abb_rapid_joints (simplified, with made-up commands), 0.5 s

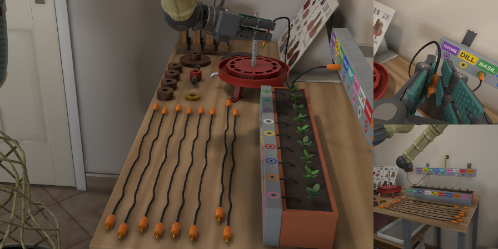R joints 113 27 46 116 7 64 124, 852 -33 268, 95 15 -26, 16 -99 2, 13. Torso joints 707. Base. Camera 494 -1295 642, 11 89 -45, 99 -12 0
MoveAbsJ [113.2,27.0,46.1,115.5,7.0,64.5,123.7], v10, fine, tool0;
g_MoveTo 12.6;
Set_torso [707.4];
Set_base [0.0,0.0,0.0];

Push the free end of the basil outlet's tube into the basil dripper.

MoveAbsJ [97.1,18.3,45.1,104.5,-8.3,84.0,132.9], v300, fine, tool0;
g_MoveTo 0.1;
Set_torso [708.4];
Set_base [0.2,0.0,0.0];
